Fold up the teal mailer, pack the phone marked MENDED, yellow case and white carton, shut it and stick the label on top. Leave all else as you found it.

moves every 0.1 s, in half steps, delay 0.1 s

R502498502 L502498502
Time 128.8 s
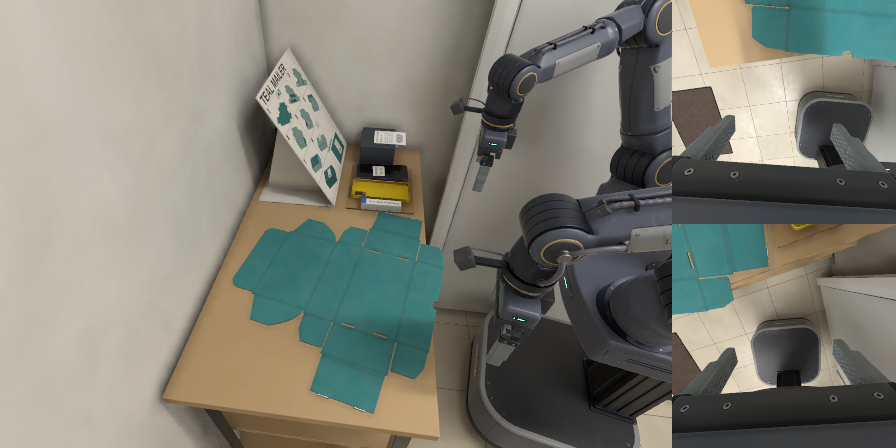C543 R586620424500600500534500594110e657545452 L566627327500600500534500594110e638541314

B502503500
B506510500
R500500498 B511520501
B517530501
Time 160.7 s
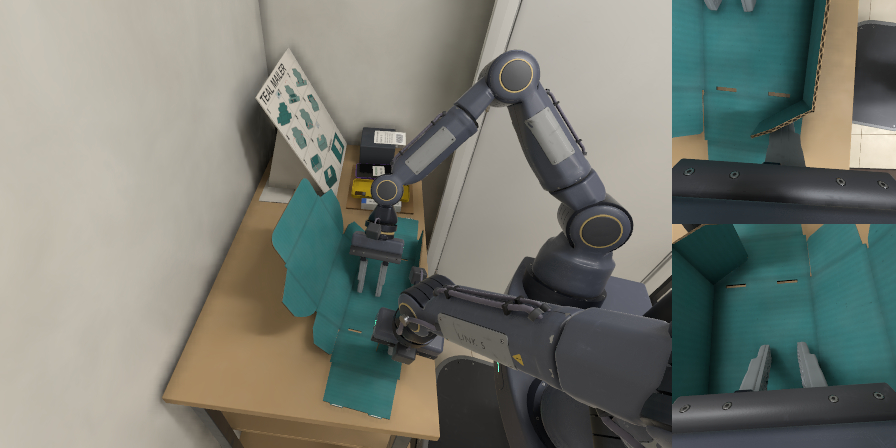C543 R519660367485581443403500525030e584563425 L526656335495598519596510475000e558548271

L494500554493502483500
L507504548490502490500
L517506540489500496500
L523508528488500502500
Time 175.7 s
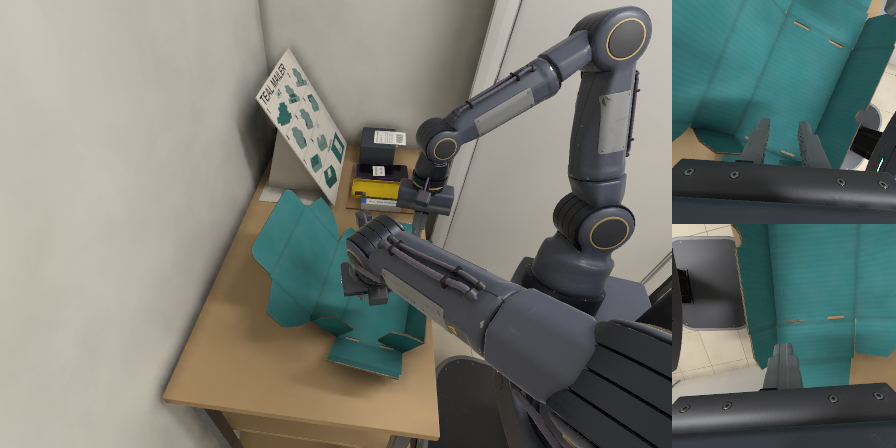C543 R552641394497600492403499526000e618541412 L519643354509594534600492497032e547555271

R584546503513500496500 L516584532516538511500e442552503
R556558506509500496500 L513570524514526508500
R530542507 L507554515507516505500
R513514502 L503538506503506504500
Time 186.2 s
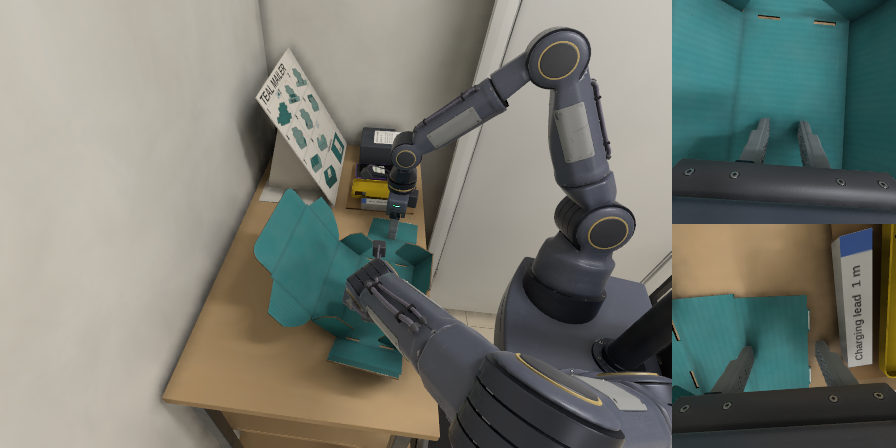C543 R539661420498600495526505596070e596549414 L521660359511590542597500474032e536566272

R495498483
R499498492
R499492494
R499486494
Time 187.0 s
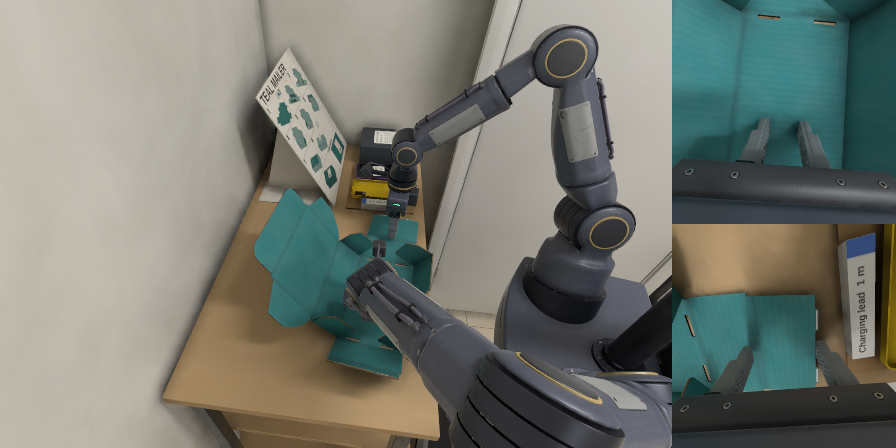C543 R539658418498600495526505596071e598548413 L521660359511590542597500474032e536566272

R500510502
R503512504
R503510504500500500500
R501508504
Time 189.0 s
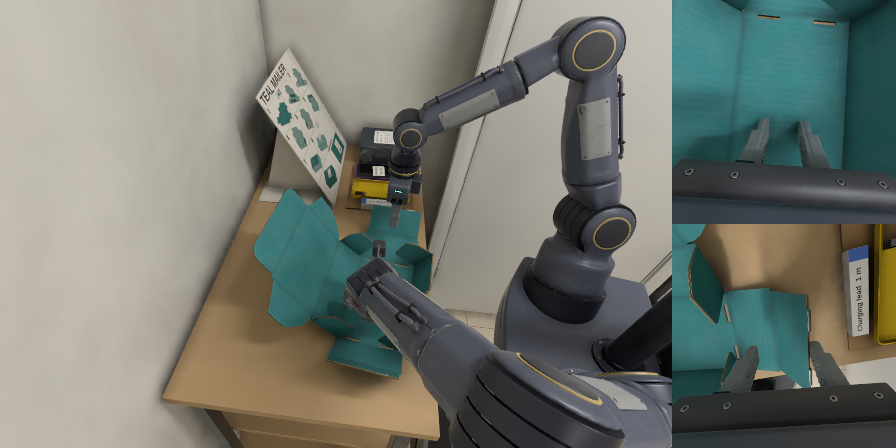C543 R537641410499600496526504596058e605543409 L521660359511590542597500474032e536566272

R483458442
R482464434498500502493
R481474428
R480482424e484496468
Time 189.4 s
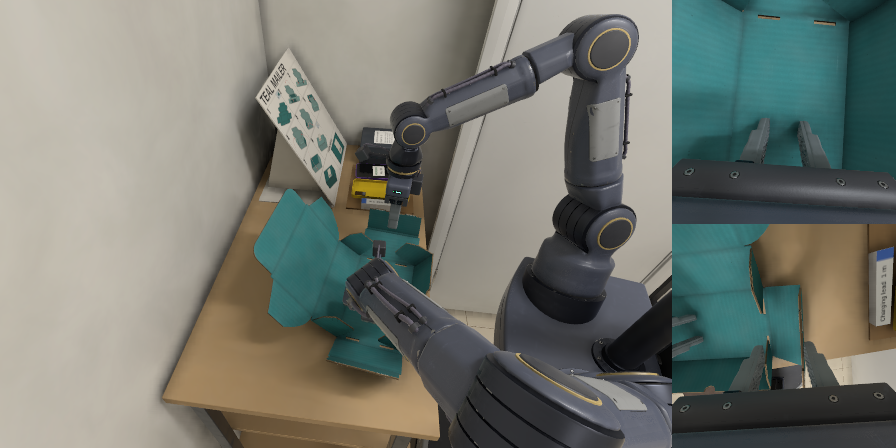C543 R533634399498600495526505596045e605542406 L521660359511590542597500474032e536566272

R481490430
R483496438
R486504446
R487508454
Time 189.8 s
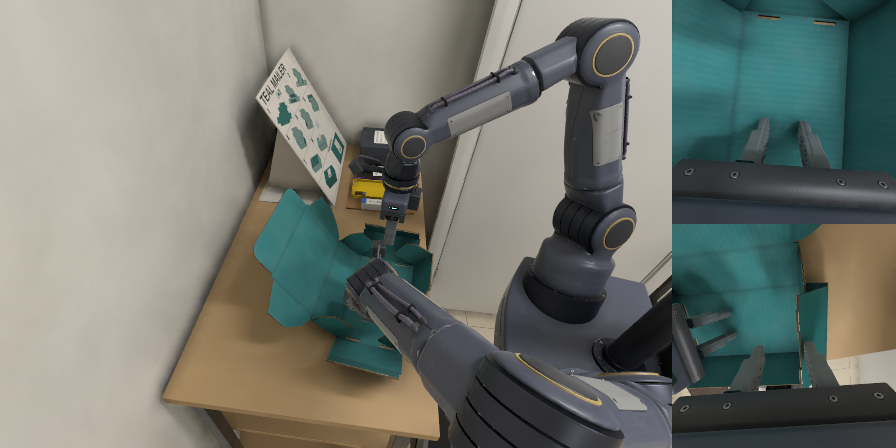C543 R529632383498600495526505596045e601542399 L521660359511590542597500474032e536566272

R490508467
R494506479
R498504490
R500500500
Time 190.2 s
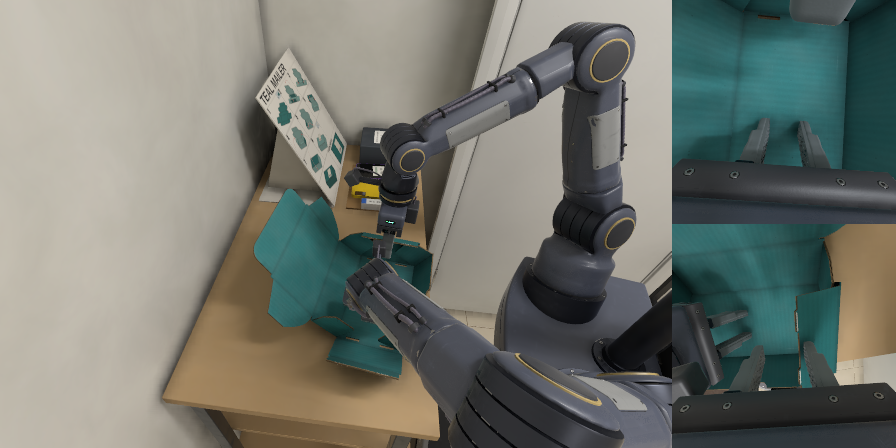C543 R528633377498600495526505596045e598543397 L521660359511590542597500474032e536566272

R503482508
R505462515
R506452521
R506452523
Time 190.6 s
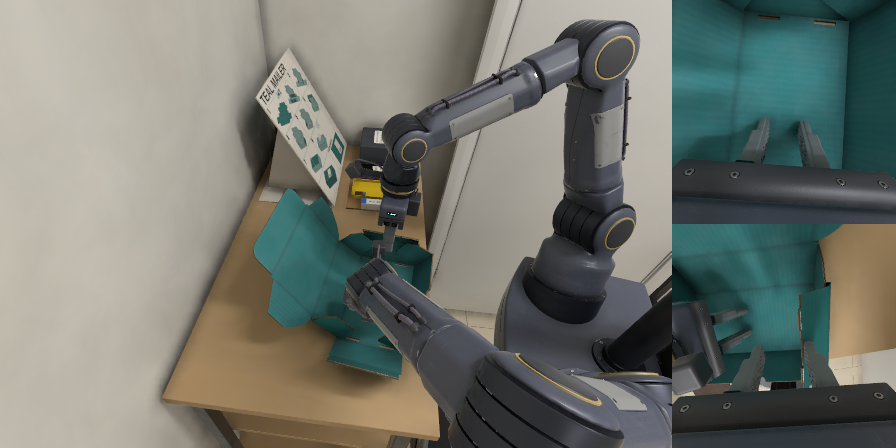C543 R528628380498600495526506596045e600542398 L521660359511590542597500474032e536566272

R505470515
hold
hold
hold
hold
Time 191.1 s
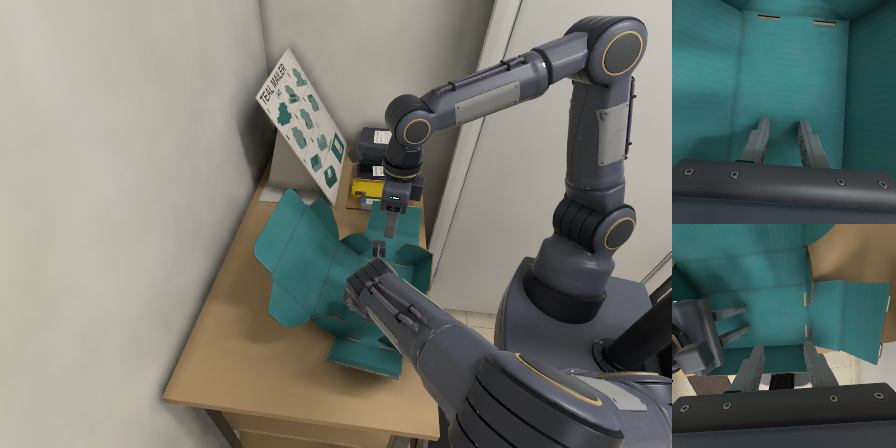C543 R529623382498600495526506596045e603541399 L521660359511590542597500474032e536566272

R507510552506500509495 L502494498496500501503
R515518603510500521490 L501462494494500501524
R520518622511500524500 L496424489491500504500
R523518624513500526485 L493408475485500507540
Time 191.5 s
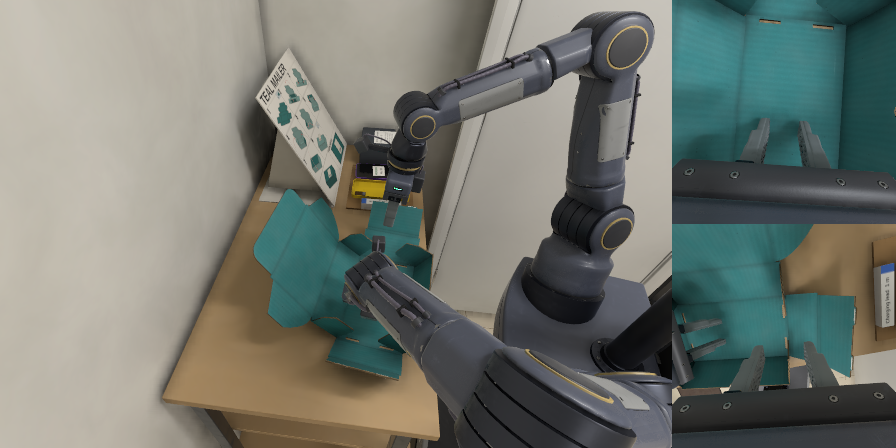C543 R531626400486599500526503597045e612540405 L521652358511592538597500474032e540561271

R520520620513500526500 L489420459477500508540
R518518611512500522500 L486440444467500508540
R513510569509500515500 L480464422455500510540
R507504525 L480482410450500513538
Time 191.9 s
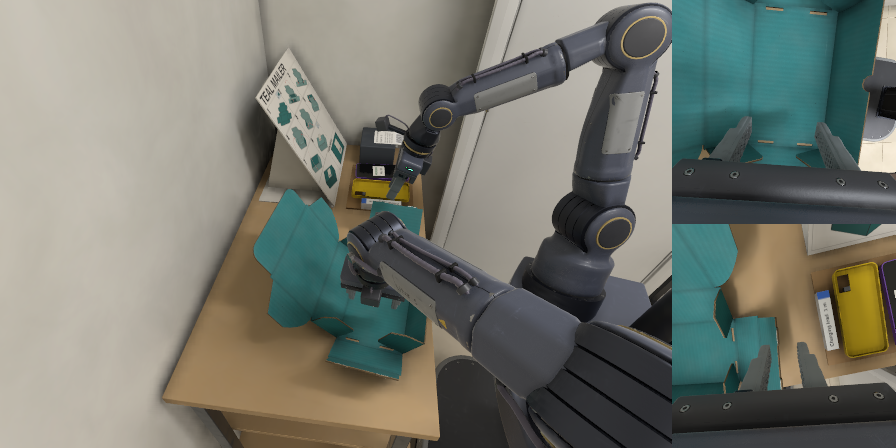C543 R534629421472596508526500597030e620539409 L518639348505598520596500474072e548554271

L487494437467500510500
hold
L501502496496500501500
hold
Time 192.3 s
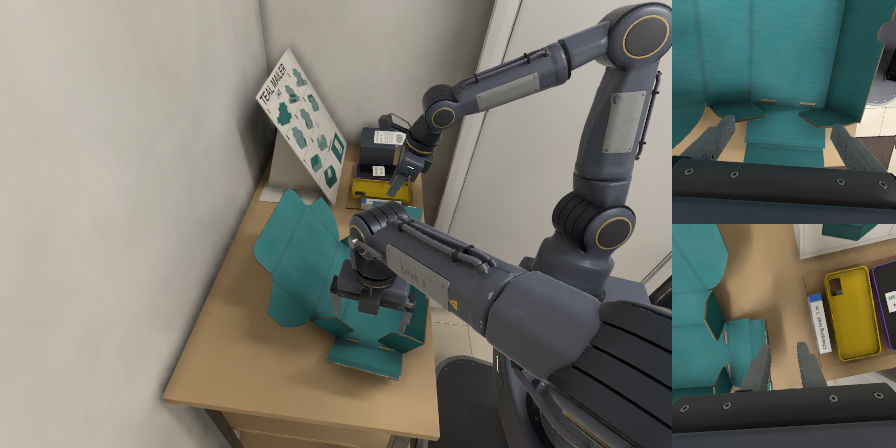C543 R534630422470595508525499597030e622539410 L515638338500600501596500474110e551551274

hold
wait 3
L502502500
R502500498
hold
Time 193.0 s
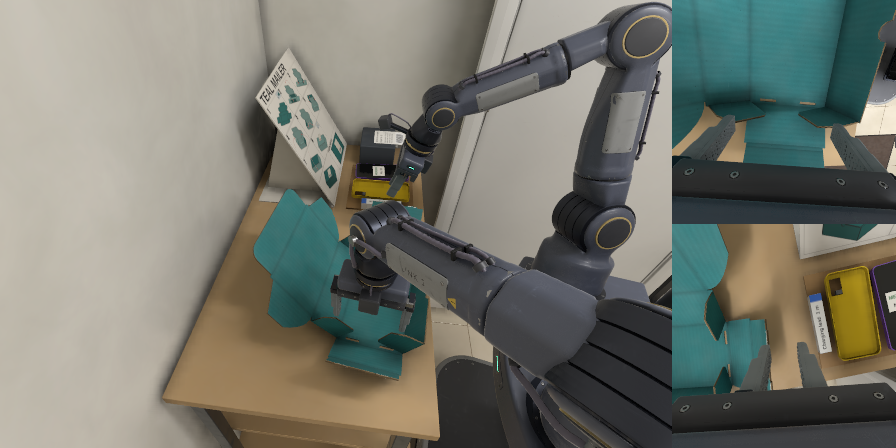C543 R534630422471595508525499597030e622539410 L516639338500600500596500474110e551551274

hold
hold
R507518517504502522500 L494504499
R512540530510502543500 L487510496
R510552523510502543500 L489516498
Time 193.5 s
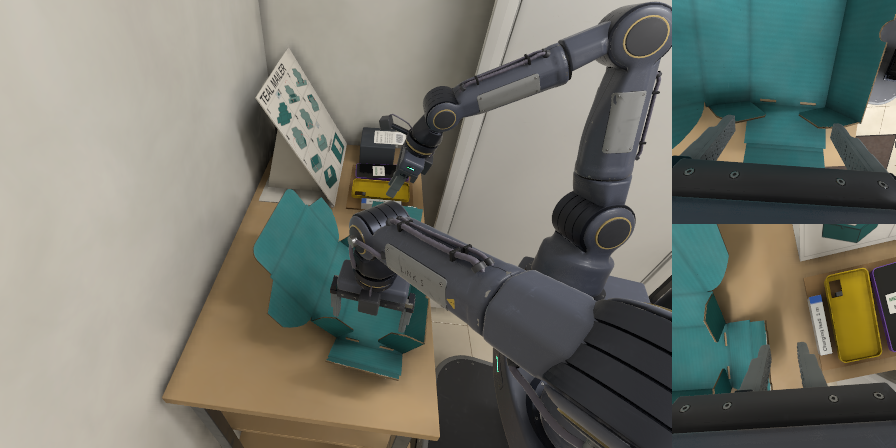C543 R534631423465593510526500597030e624539410 L515639338500600500596500474110e550552274

R505552503507500529500 L496518499500500500485
R501536496 L502518498
R502510498501500506500 L508514497502498500464
R502500500500500502500 L513518496
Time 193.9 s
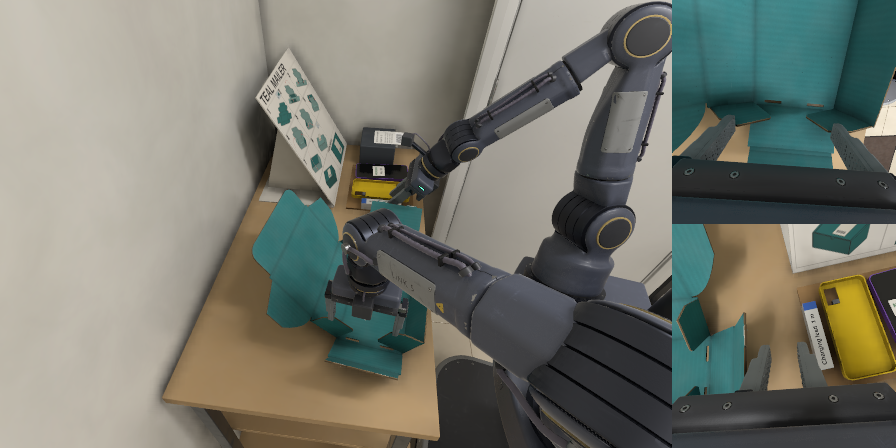C543 R535642425445582515526500596030e624539409 L513642338499600501597501474105e549552274

L515520495499500496460
L513522496497500496470
L512522498497500496467
R502498500 L512520500
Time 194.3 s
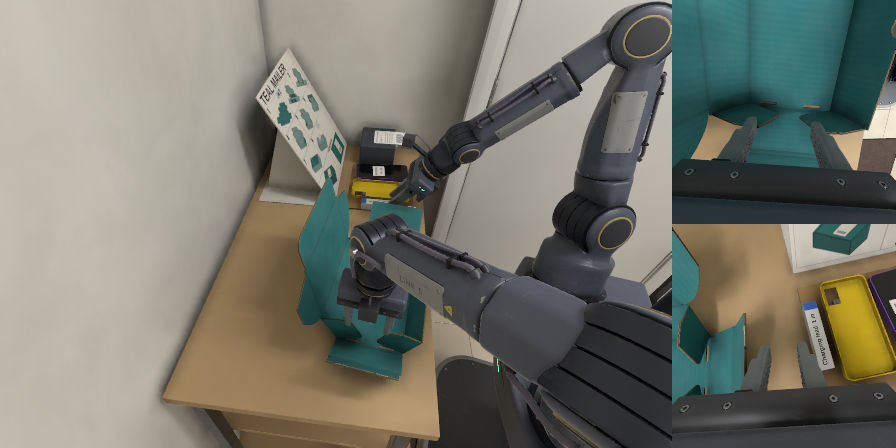C543 R536642425445582515526500596030e624539409 L515644338498600501597502474054e550552274

L510518500499500496481
L510520500
L508518501500500498489
L508522501
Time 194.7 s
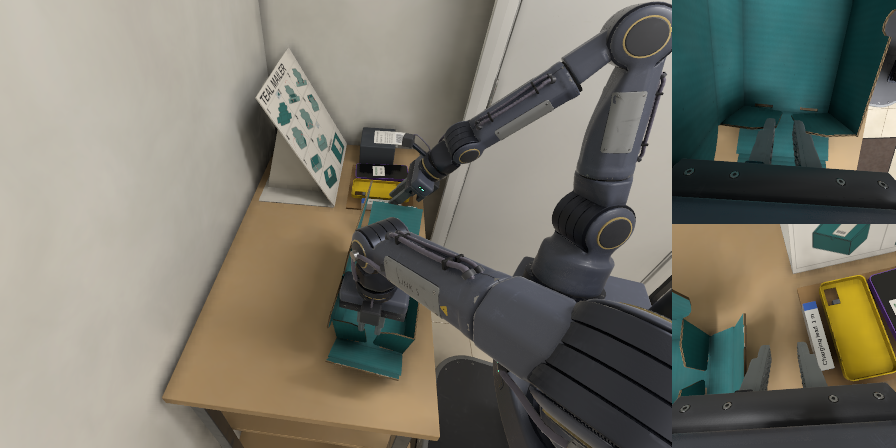C543 R536642426445582515526500596030e624539409 L516646338499600500597501474013e548553275

L504518501
hold
L502510500
hold
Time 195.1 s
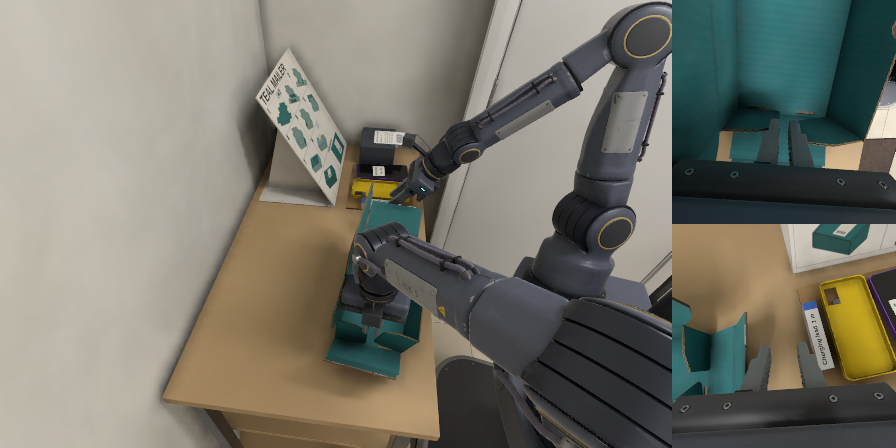C543 R536642425445582515526500596030e624539409 L517648338499600500597501474010e548553276

hold
L498500500502502498511
L494492499502502498524
L490484500
L491482498500500500536
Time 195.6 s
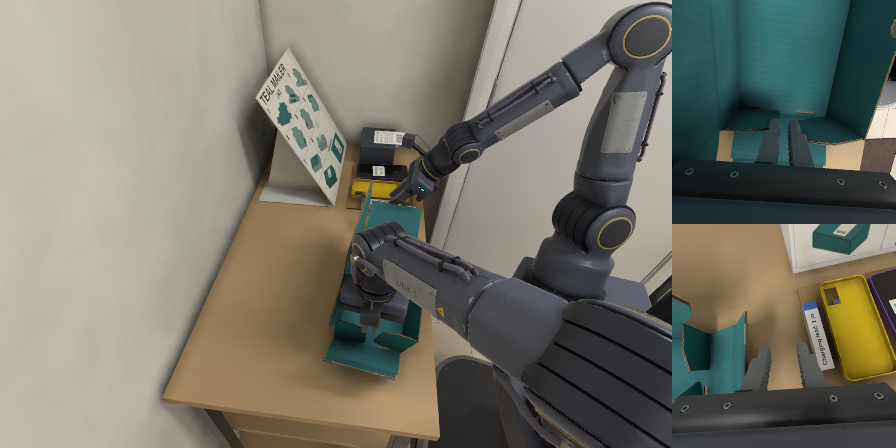C543 R536642426445582515526500596030e624539409 L516647338500600501596500474010e548554275

L491482498
L491484498500500500539e495506495
L494488499
L496490499500500498528
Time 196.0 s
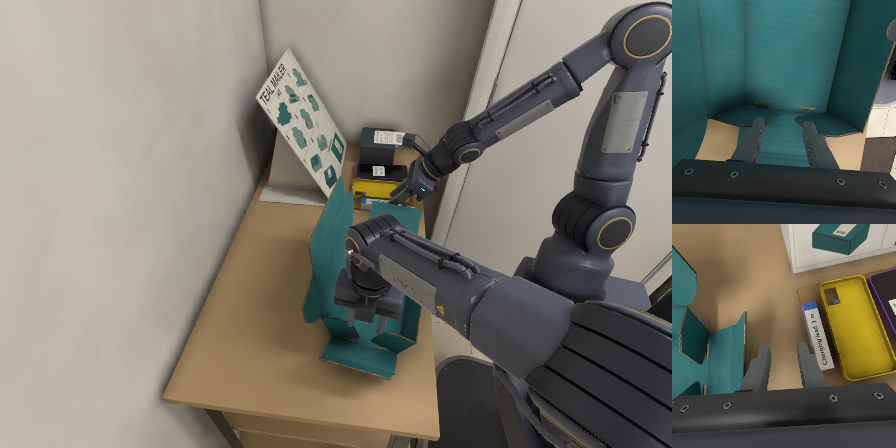C543 R536642426445582515526500596030e624539409 L514644338500600501596501473051e548554274

L498492498
L502492498500500500521
L504492497
L504492497
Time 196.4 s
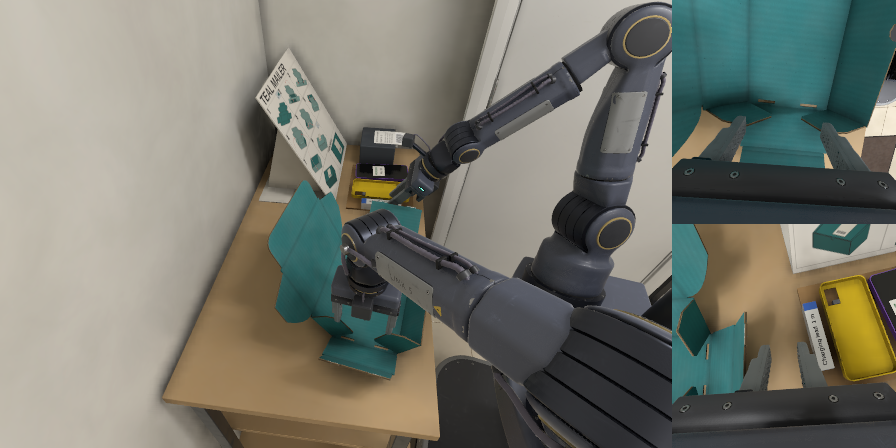C543 R536642426445582515526500596030e624539409 L513642338500600501596500473096e549553274

L502494498
hold
hold
hold
hold
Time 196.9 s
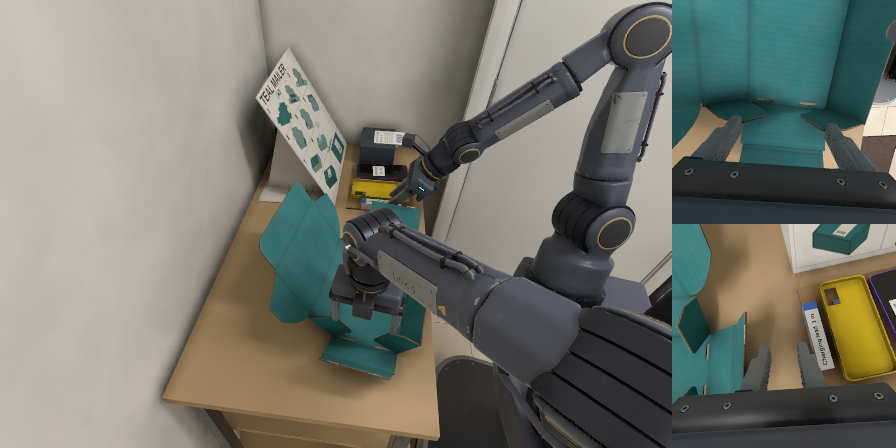C543 R536642426445582515526500596030e624539409 L513641338500600501596500473096e549553274

hold
L502498500
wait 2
L498498500498502500513
L494500499
L496504499500502500500
L500506500
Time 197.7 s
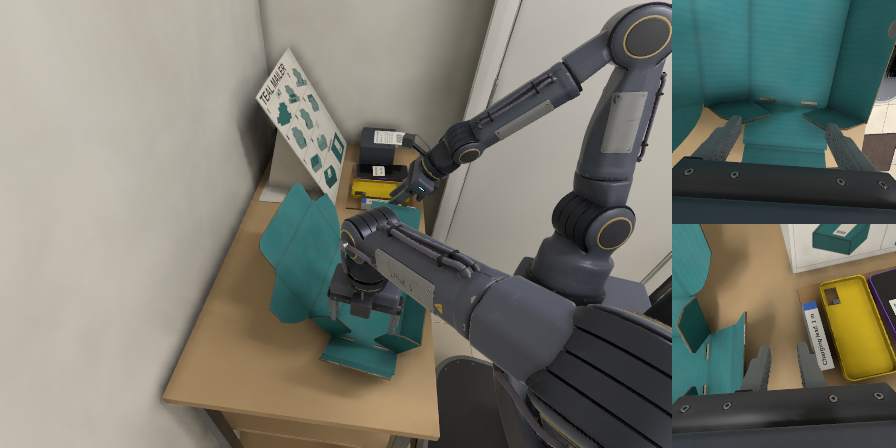C543 R536642426445582515526500596030e624539409 L512641338500600500596500472108e548554274

L502508500
L502508500500500500495
L504506497
L508506497500500500489
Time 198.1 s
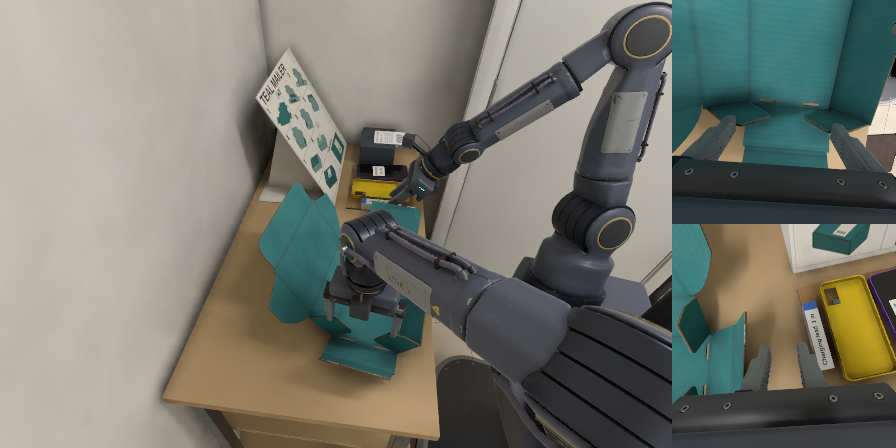C543 R536642426445582515526500596030e624539409 L512642338500600500596500472109e548554274

L509506496
L510506498498500498492
L510506498
L509506496500500498489
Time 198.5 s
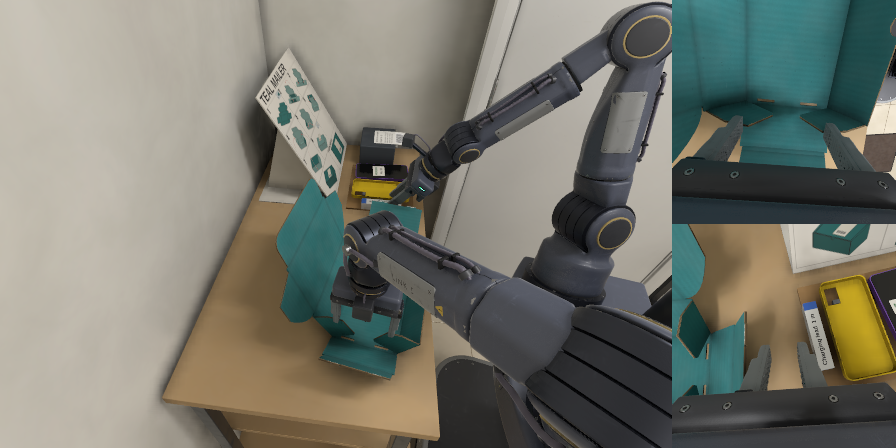C543 R536642426445582515526500596030e624539409 L513643338500600499596500472093e548554274

L508508497
L504506499500500500489
L504508499
L504506499500500500490
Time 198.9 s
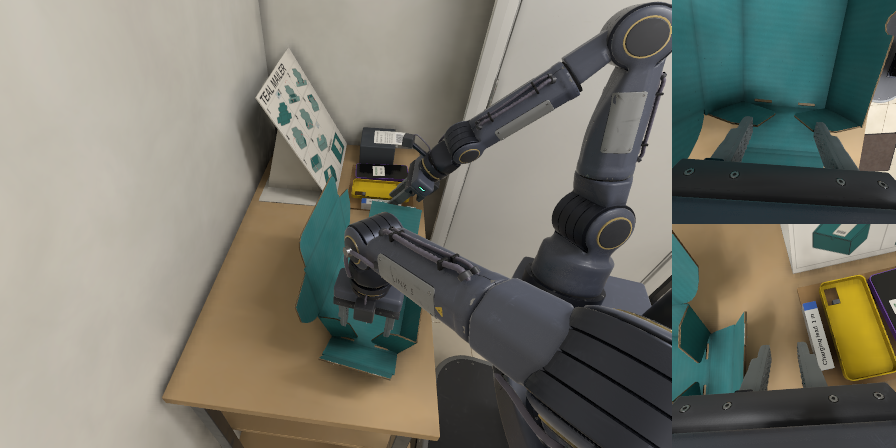C543 R536642426445582515526500596030e624539409 L514643337500600499596500472070e548554274

L504508499
L504508499502500500489
L504510501
L504508501500500500491
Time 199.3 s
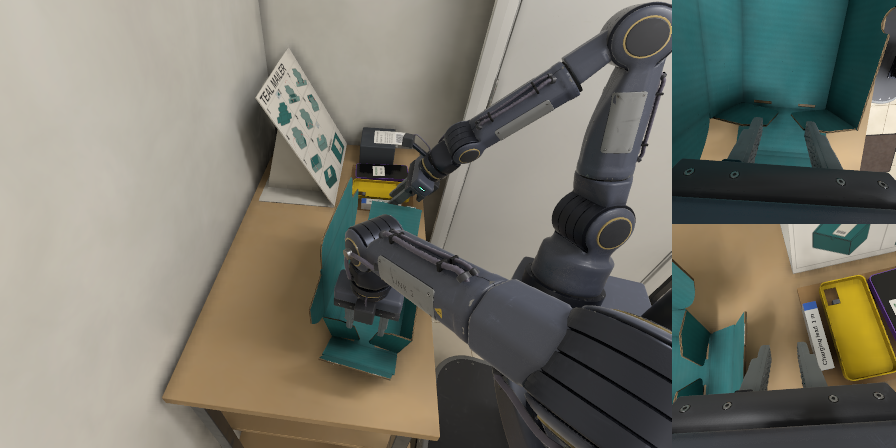C543 R536642425445582515526500596030e624539409 L514644337500600500596500472048e548554274

L504510501
L502510500500500500490
L504512499
L504510501500500500492
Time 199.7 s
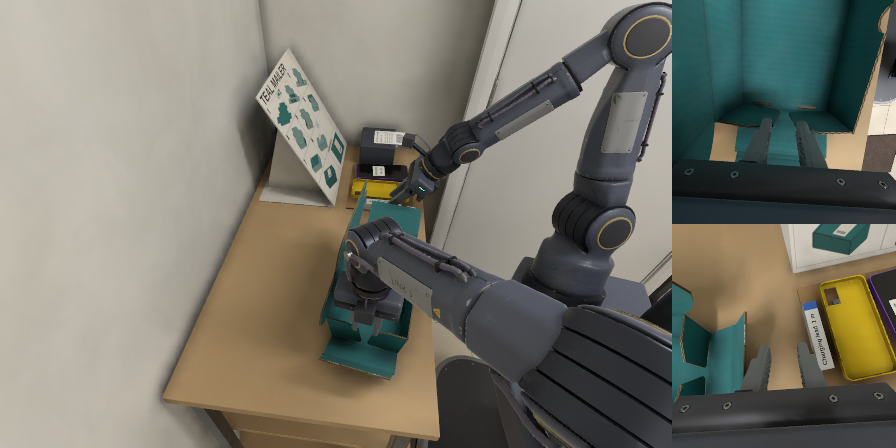C543 R536642426445582515526500596030e624539409 L514646338500600500596500472028e547554275

L504512501
L502512500
hold
hold
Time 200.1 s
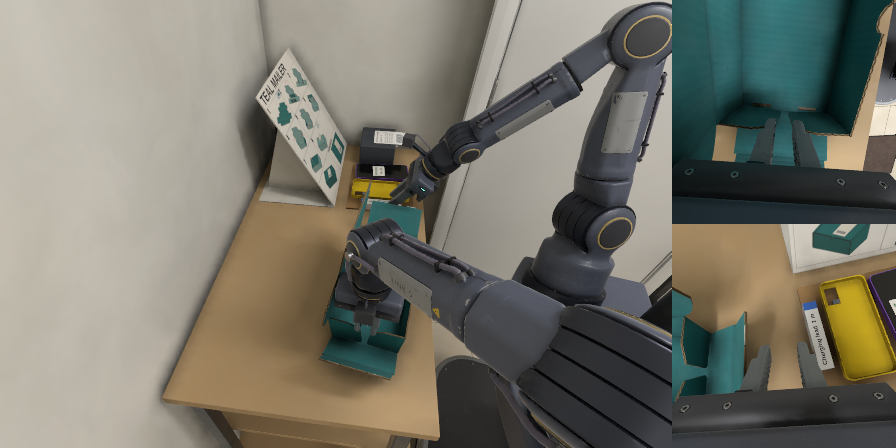C543 R536642425445582515526500596030e624539409 L514647338499600500596501472019e547554275

R490482469500502500510 L504512499499502496497
R481466440500504500524 L504514499499502492494
R478458427 L504512497499500492500
R479464429500502502530 L504512497497500492500
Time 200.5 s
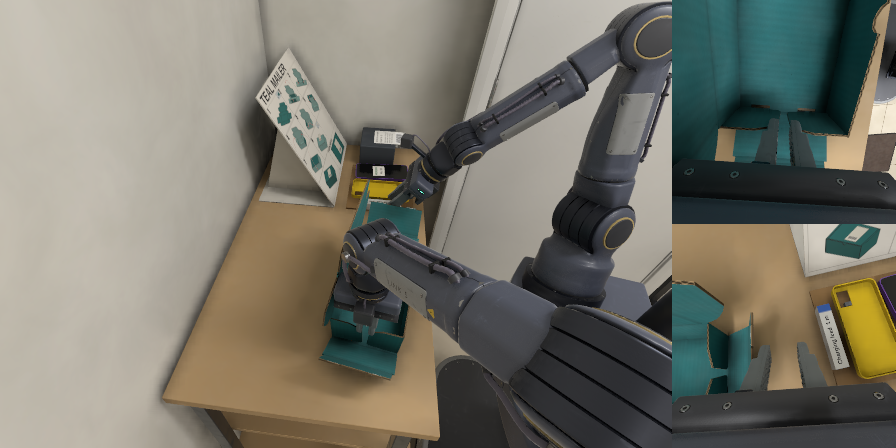C543 R533637417445582516528500596032e624538407 L515647338502600499596498471012e546555275

R478476427
R481488428
R482500436
R486510444
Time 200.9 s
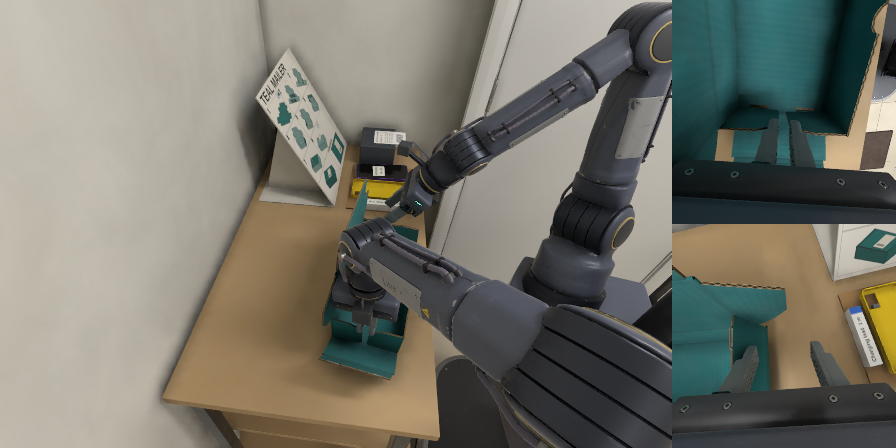C543 R528633401445582516529500596059e621537400 L515647338504600498596495472012e545556276

R487518450
R488526455e465500452
R492532465
R495540474
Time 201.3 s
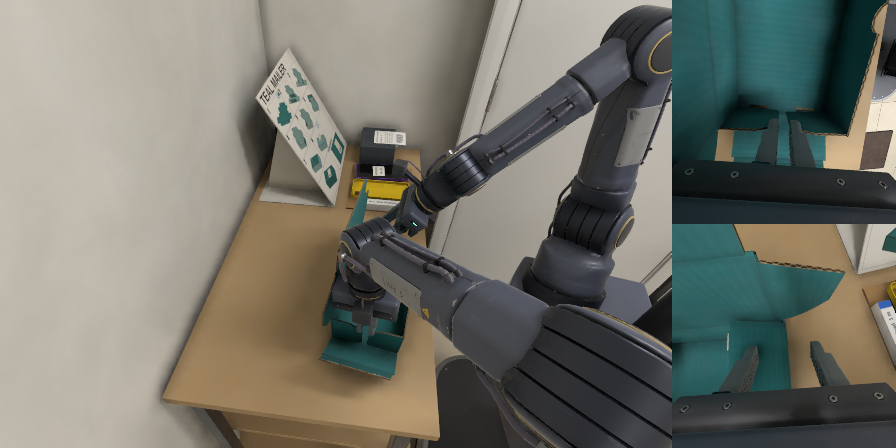C543 R525639391445582517529500596059e614537390 L515647338504600498596495472012e545556276

R498544488
R501544496500500498494
R502540502
R503536504500500500483
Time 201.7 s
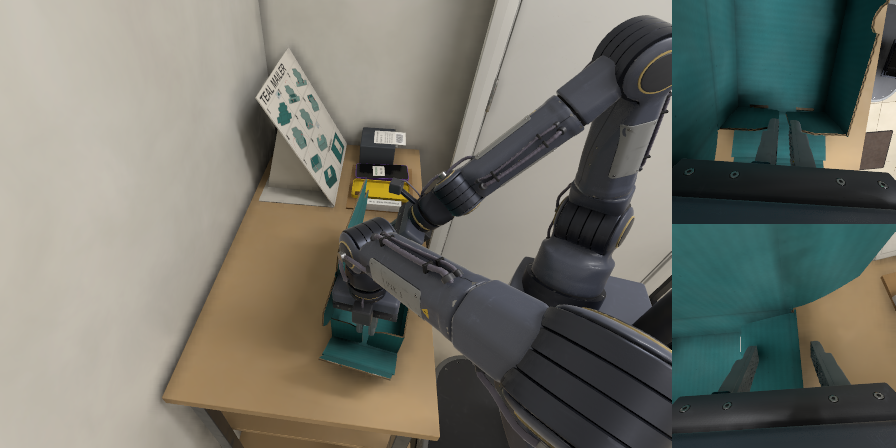C543 R525647390445582516529500596059e608538382 L515647338504600498596495472012e545556276

R503532506
R505528507502500500482
R505522507
R503516508500500500491
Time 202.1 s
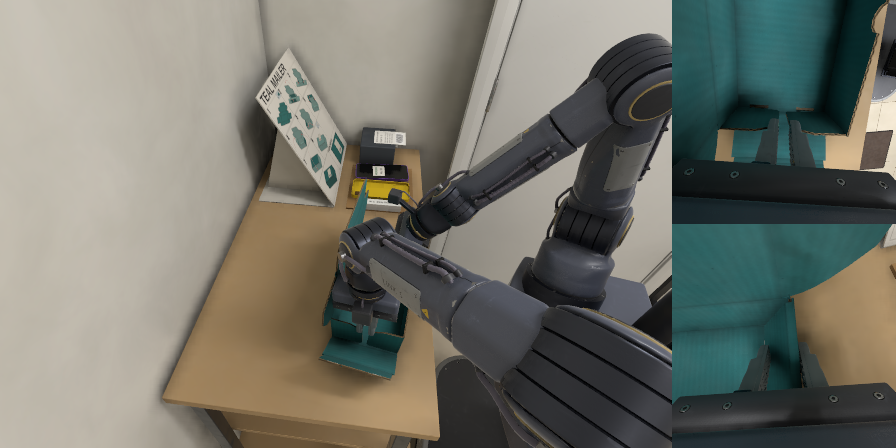C543 R525654391445582516528500596031e601542369 L515647338504600498596495471012e545556276

R503508508
R503504506500500500490
R503504508502500498500
R503502508504500497490
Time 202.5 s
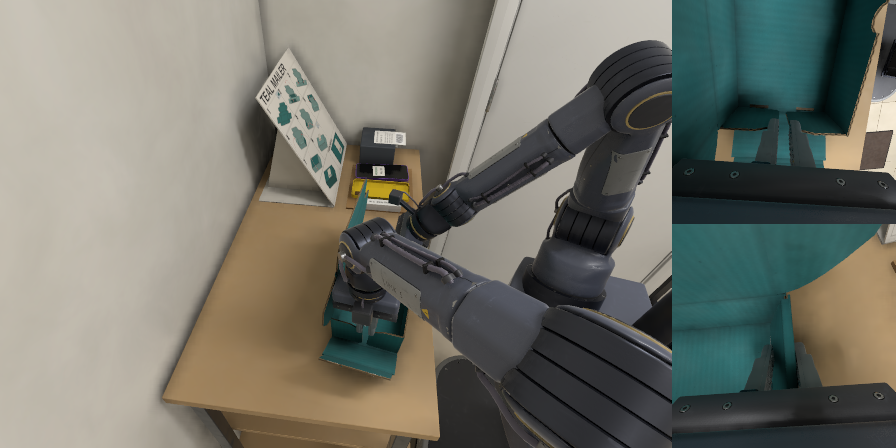C543 R525654392444581515529502596023e601543368 L515647338504600498596495471012e545556276

R504500509504500497490
R504498509504500497490
R504500509506500497490
R503500506506500499491
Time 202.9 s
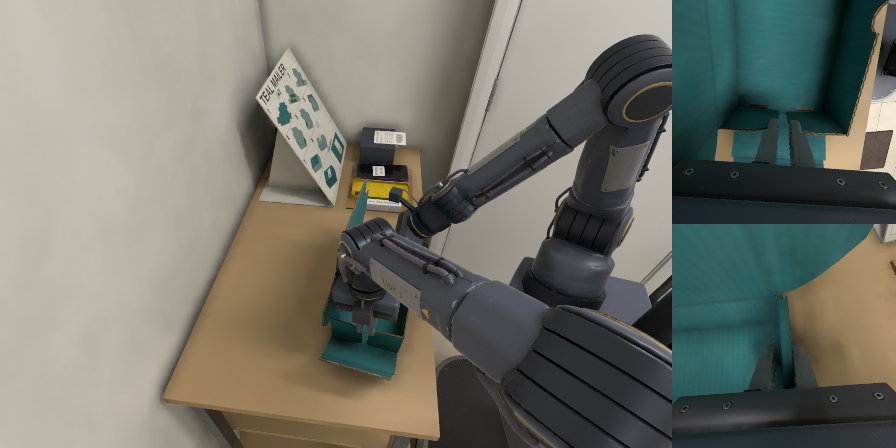C543 R526654392444582514528502596016e601542371 L515647338504600498596495471012e545556276

hold
hold
hold
R503508504
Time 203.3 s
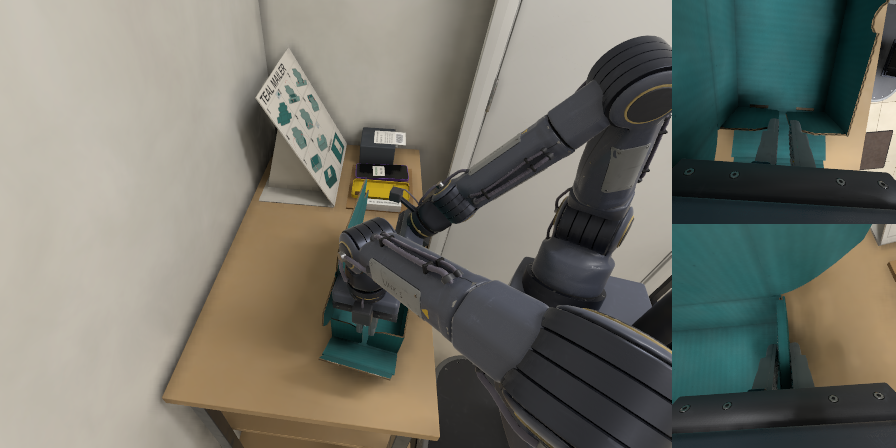C543 R526654393444582515528502596013e601542370 L515647338504600498596495471012e545556276

R501514504
R500520502
R500526502
R500528502
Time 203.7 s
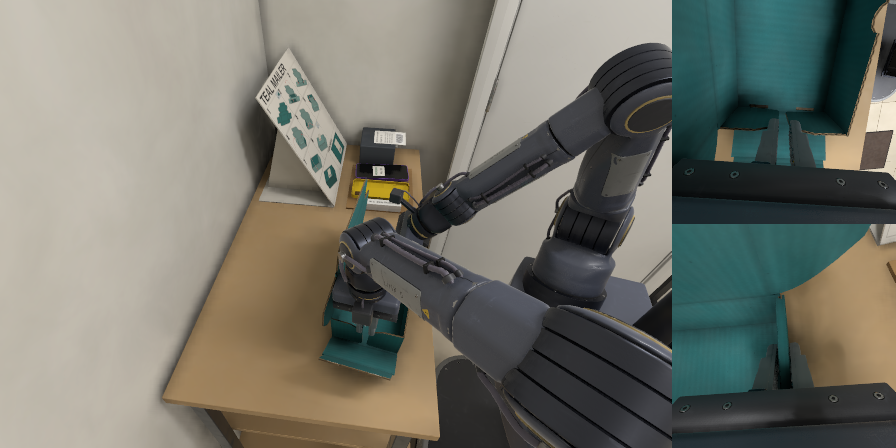C543 R526655393444581516529501596012e600543366 L515647338504600498596495471012e545556276

R500526500
hold
hold
R500510500
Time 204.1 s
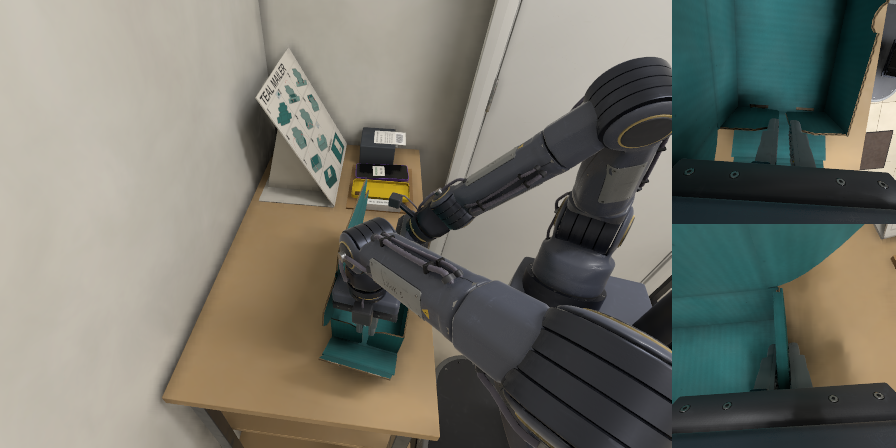C543 R526658393444581516529500596010e597546362 L515647338504600498596495471012e545556276

hold
R500508500500498498504
R500506500 L502508500
R498502500 L502506500
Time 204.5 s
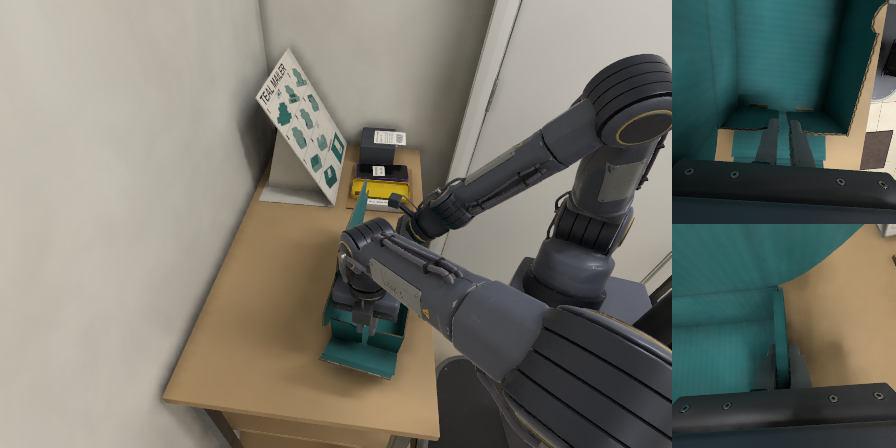C543 R526658393445582516529500596010e597545363 L515647338504600498596495471012e545556276

R498500500 L502504500
R498496500 L502502500
R498492500 L502502500
R498490500 L502502500500498500500
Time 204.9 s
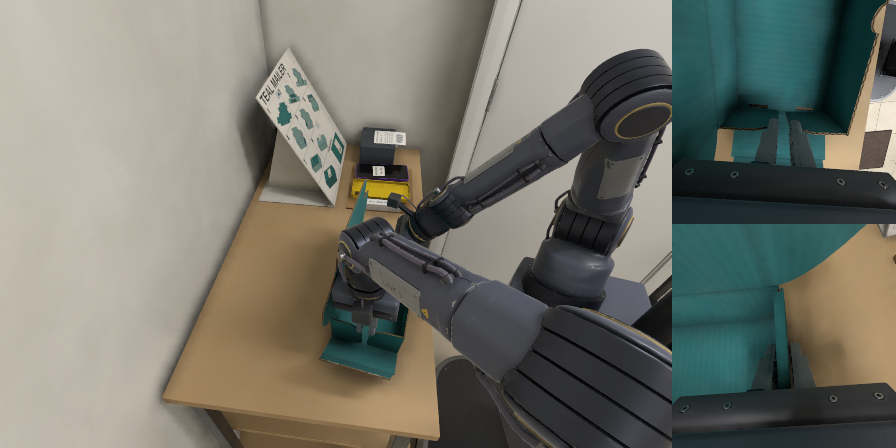C543 R525657393445582516528500596014e598544366 L515647338505600498596495471012e545556276

R500490500
R502492500
R502494500
R502496500
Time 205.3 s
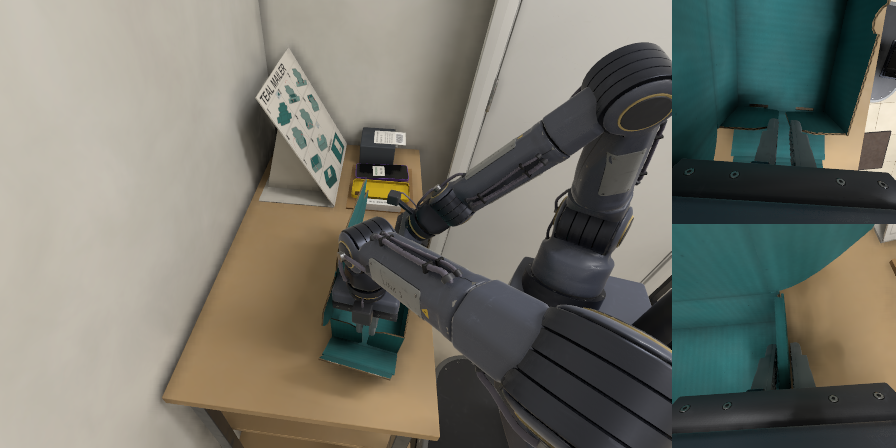C543 R525656393445582516528500596014e599543368 L515647338505600498596495472013e545556276

hold
R502498500
R502498500500500500497
hold
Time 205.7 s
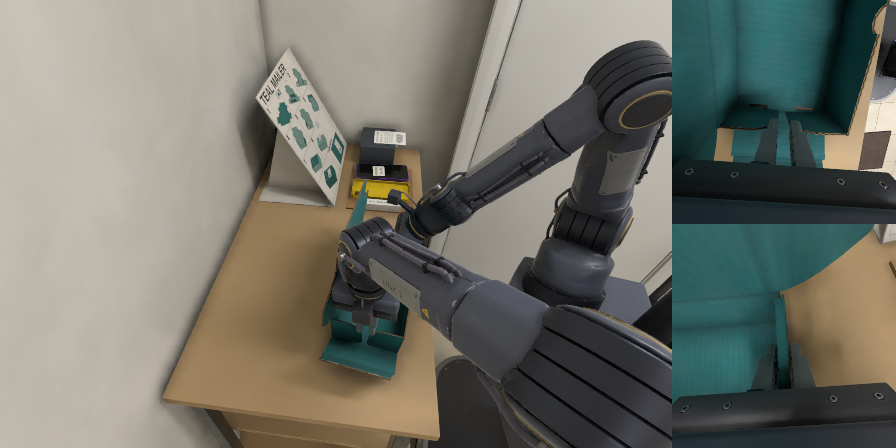C543 R525655393445582516528500596014e600543369 L515647338505600498596495472013e545556276

hold
hold
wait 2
R502502500
R502504500
